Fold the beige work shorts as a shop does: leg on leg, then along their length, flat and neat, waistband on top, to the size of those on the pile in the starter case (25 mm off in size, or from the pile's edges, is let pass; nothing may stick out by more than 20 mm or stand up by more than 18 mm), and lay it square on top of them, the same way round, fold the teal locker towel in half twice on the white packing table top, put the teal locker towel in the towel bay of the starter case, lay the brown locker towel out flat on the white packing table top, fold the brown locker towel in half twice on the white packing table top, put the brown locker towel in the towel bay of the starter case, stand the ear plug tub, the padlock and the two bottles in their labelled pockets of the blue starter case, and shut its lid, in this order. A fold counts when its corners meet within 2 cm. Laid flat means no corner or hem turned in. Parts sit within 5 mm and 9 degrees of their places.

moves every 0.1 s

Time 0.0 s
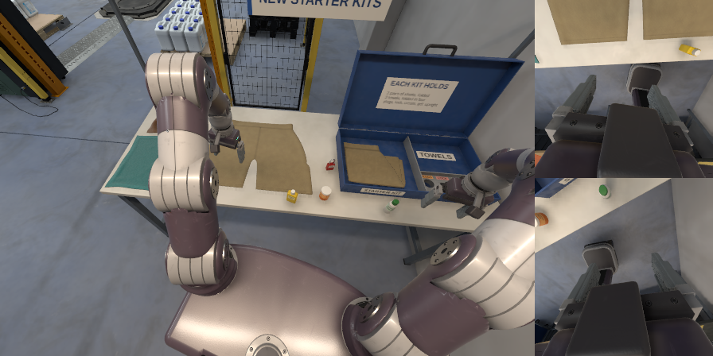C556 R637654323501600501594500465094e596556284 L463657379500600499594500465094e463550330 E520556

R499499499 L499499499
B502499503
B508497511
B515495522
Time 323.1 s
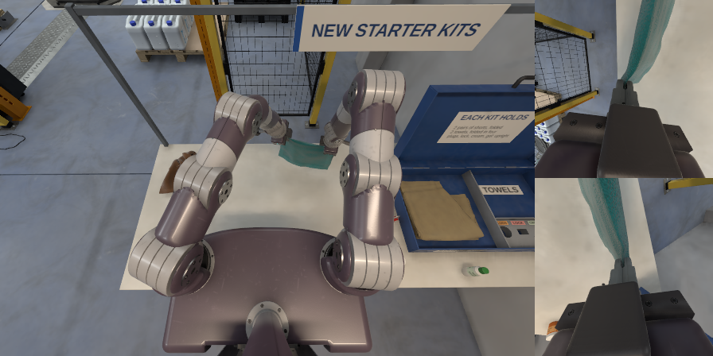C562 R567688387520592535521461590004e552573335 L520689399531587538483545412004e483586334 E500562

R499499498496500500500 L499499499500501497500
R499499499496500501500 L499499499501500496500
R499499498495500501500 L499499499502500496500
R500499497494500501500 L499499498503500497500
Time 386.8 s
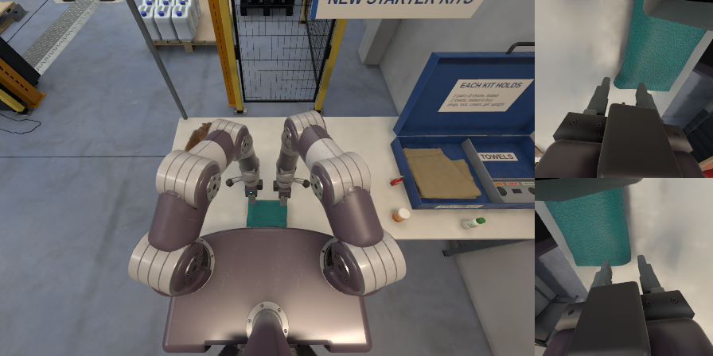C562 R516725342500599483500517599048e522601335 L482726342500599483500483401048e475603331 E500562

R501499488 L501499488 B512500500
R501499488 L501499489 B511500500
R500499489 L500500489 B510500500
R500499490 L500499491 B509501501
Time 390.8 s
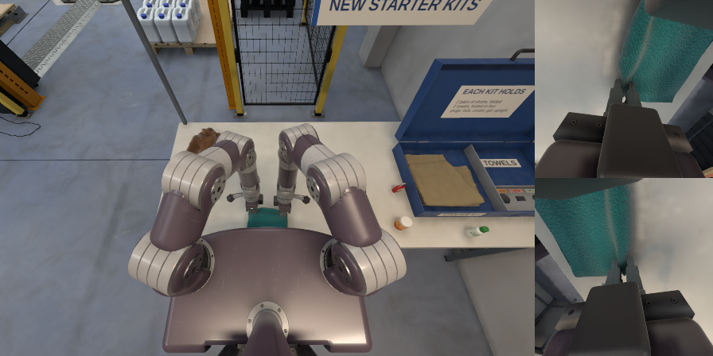C562 R516735331500599486501514599013e519609333 L482736331500599486499486401010e478610328 E500562

R501503496502500500494 L499503496502500500495
R500503497501500500494 L499503496501500501495
R500503497500500500494 L499503497500500501495
hold
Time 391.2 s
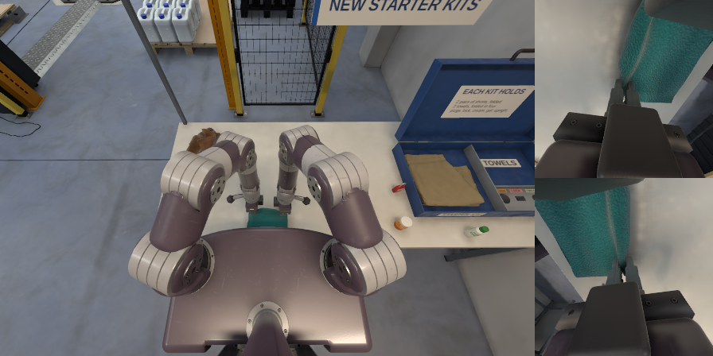C562 R517735330500599488501512599011e519609332 L482736331500599488499488401009e478609327 E500562

hold
hold
R500501498498500500500 L498501497499499500500
R500498498496500500500 L498498498496500501500
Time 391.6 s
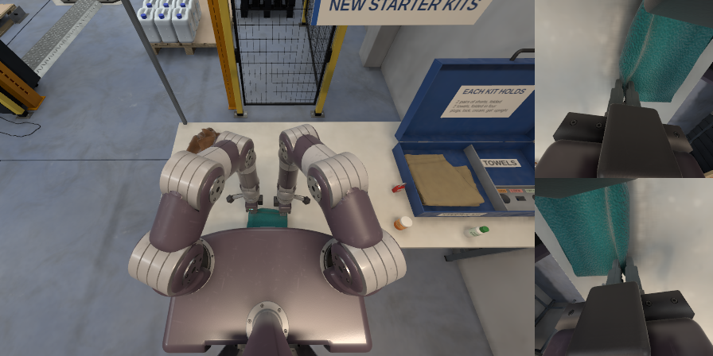C562 R516734330499599486501514599011e519608332 L482735331501599486499486401008e477609327 E500562

R500497499495500500500 L499497498494500501500
R500496499494500500500 L499497499493500500500
R500497499493500500500 L499498499493500500500
R500498500492500500500 L499499500492500501500
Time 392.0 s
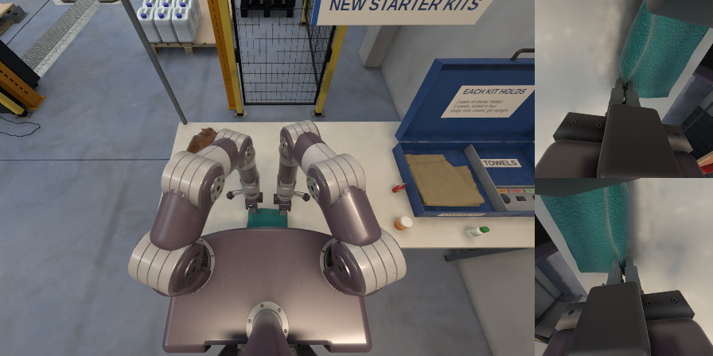C562 R516733330499597476501524597010e520608335 L482734330500597476499476403007e477610329 E500562

R501499500491500500500 L500499500491500501500
R501500500491500499500 L500499500491500500500
R500500500491500499500 L499500500491500500500
R500499500491500500500 L499500500492500500500
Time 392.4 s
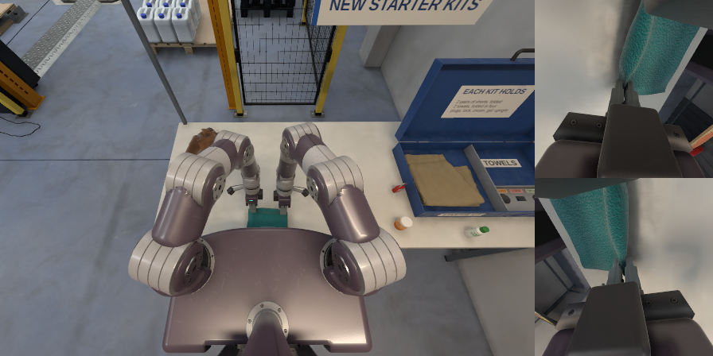C562 R516733330500593463501537593010e521611336 L482734331500593463499463407007e475613332 E500562

R500499500492500500500 L500500500492500500500
R501500500492500500500 L500499500492500500500
R501500500492500500500 L499499499492499500500
R500500500493500500500 L499500499493499500500
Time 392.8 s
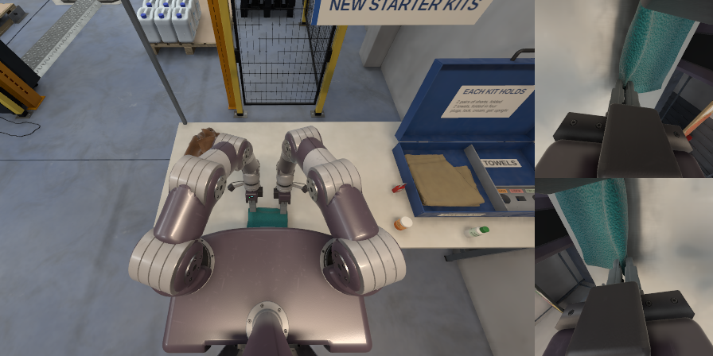C562 R517733331500588452501548588009e523616337 L482734331500588452500452412006e474618333 E500562

R500500499494500500500 L500500500494500500500
R500499499496500500500 L500499499496501500500
R501499498498500500500 L500500498498500501500
L500500499
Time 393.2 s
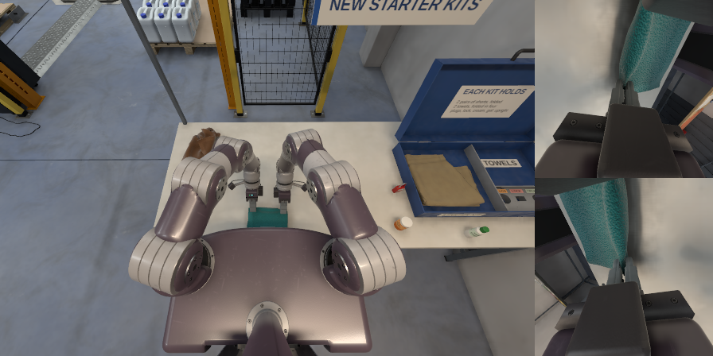C562 R517733330499585447501553585009e524619337 L482734331499585447500447415006e474622333 E500562

L500500499500500500500
hold
hold
R500499501 L499499500
R500499503 L499498502
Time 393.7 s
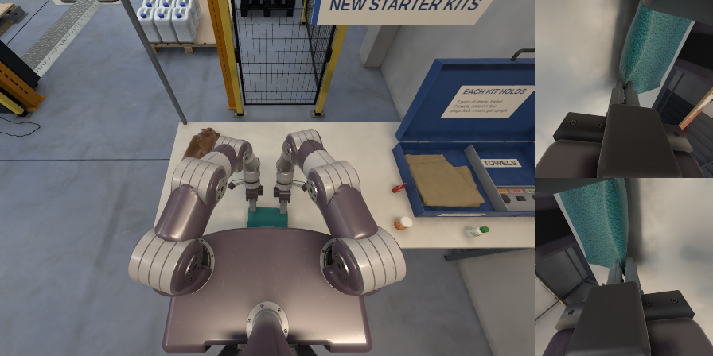C562 R517733331499585447501553585009e524619337 L482734332500585447499447415006e473622334 E500562

R500498504 L500497504501500500500
R500497505501500500500 L500497505
R500497505 L500497505501500500500
R500497505501499500500 L500497505
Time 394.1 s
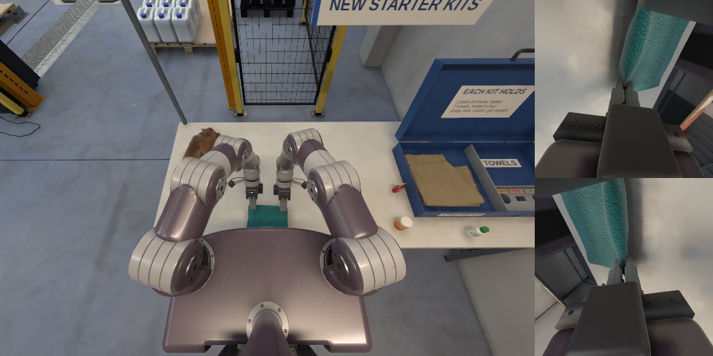C562 R517732334499586448501552586009e524619338 L482733334500586448499448414006e473621334 E500562

R500497505502499500500 L500497506501500500500
R500497505 L500498505502500500500
R500498504 L500498504
R500498503 L500498503
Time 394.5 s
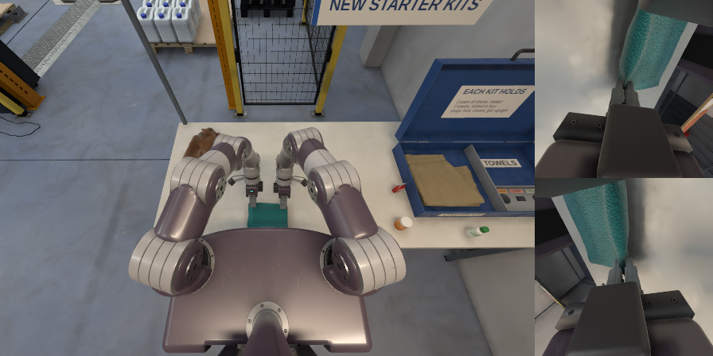C562 R517731336500586449500551586009e524618338 L482732336500587450499450413006e473620334 E500562

R500499501501500500500 L500498502
hold
R500499499
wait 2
R500499498 L499499498 B501500500
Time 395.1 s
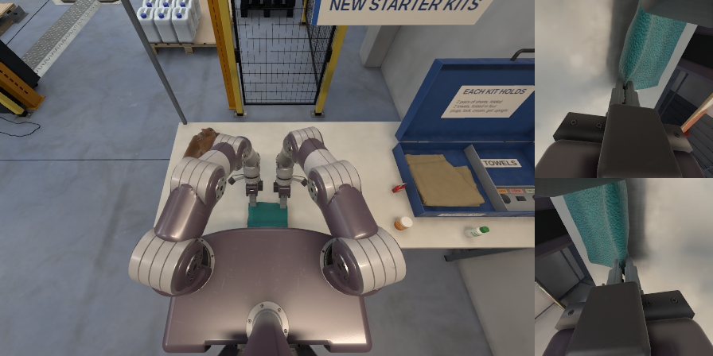C562 R517731336500587450500550587009e524618338 L482732337500587450499450413006e473620334 E500562

R500499496 L499499496 B503500500
R500499494 L500500495 B504500500
R501500493 L500500494 B506500500
R501500491 L500499491 B508500500
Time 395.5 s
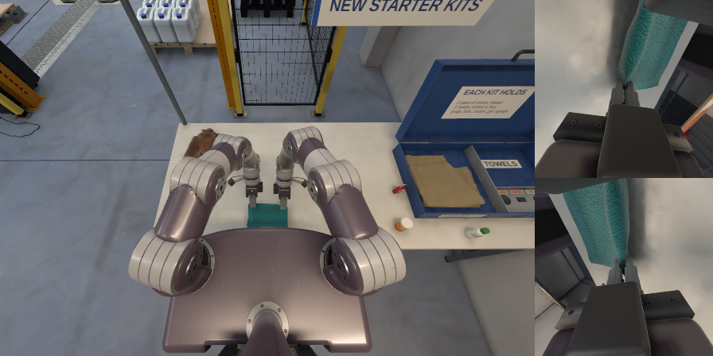C562 R517731335500587450501550587009e524617338 L482732335500587450499450413006e473620334 E500562

R500499490 L500499490 B509500500
R500499489 L500499488 B511500500
R500499487 L500499487 B512500500
R500499486e497496502 L500499486 B513500500
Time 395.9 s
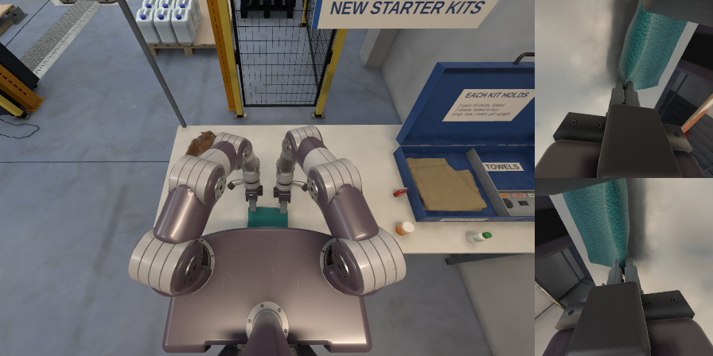C562 R517731330500587450500550587009e523615337 L482732330500587450499450413006e474618333 E500562

R500499485 L500499485 B514500500
R501499484 L500499484 B515500500
R500499483 L500499484 B516500501
R500499483 L500500483 B516500501
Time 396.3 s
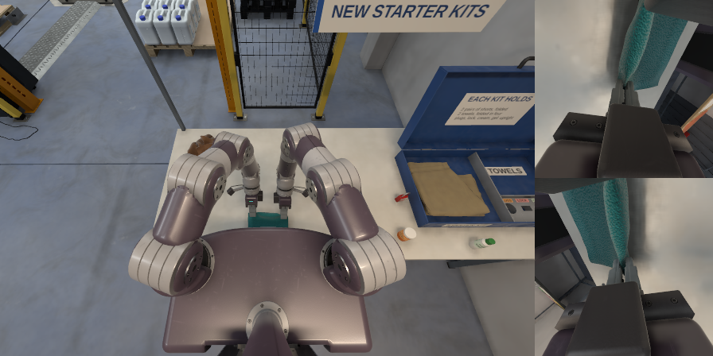C562 R516731323500587450500550587009e521613337 L482732324500587450499450413006e475615332 E500562

R500499483 L500500483 B516500500
R500499483 L500499483 B516500500
R500499484 L500499484 B516500500
R500499484 L500499484 B515500500
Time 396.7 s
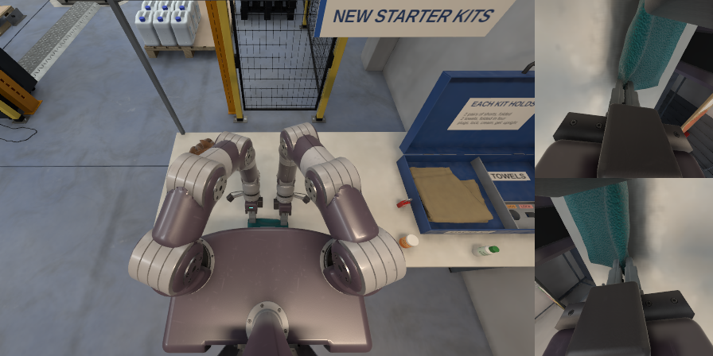C562 R516731316500587450501550587009e520612336 L482732317500587450499450413006e477614330 E500562

R500499485 L500499484 B515500500
R501499485 L500499485 B514500500
R500499486 L500500485 B513500500
R500499487 L500500488 B512500500
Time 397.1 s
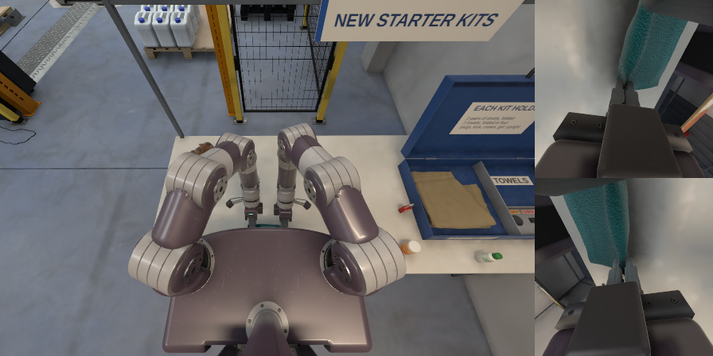C562 R516731310500587450501550587009e518612335 L482732310500587450499450413006e478613329 E500562

R500499489 L500499489 B511500500
R500499490 L500499490 B509500500
R500499491 L500499491 B507499500
R500499493 L500499493 B506499500
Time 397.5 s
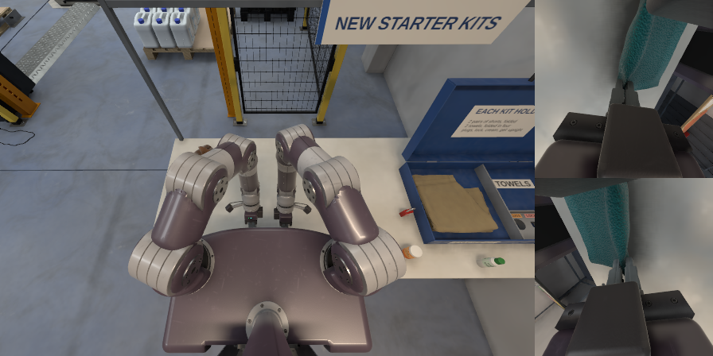C562 R516731306500587450501550587009e517611334 L482732306500587450499450413006e479612327 E500562

R501499495 L500499495 B504500500
R501500497 B502500500
hold
hold
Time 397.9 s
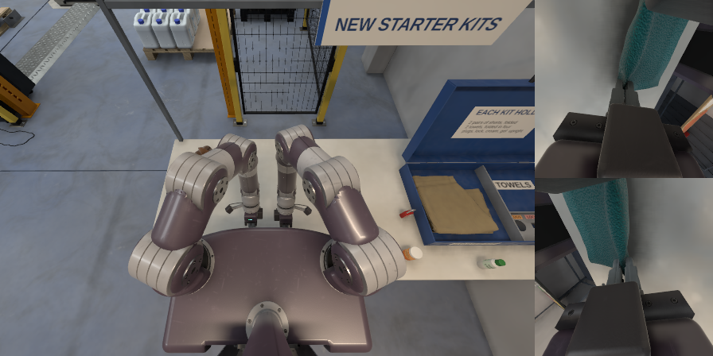C562 R517731305500587450500550587009e517612334 L482732306500587450499450413006e479612327 E500562

R500499499498500500500 L500499499498500500500
R500500500495500500500 L500500500496500500500
R500500501494500500500 L500500501494500500500
R500500502493500500500 L500500501492500500500
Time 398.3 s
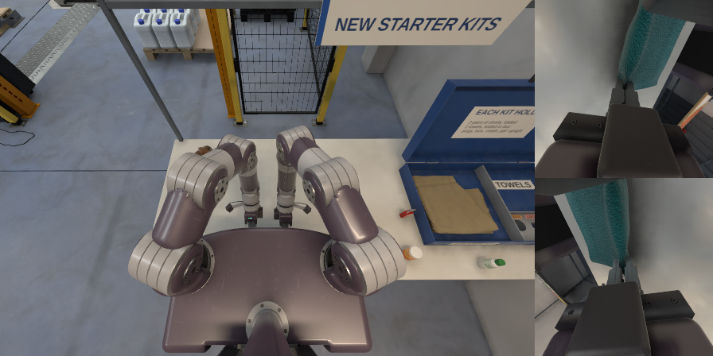C562 R516731305500584445500555584009e518614335 L482732306500584445499445416006e478614329 E500562

R500500501492500500500 L500500501492500500500
R500500501491500500500 L499500501492500501500
R500499501492500500500 L500499500492500501500
R500499500493500500500 L500500500492500500500
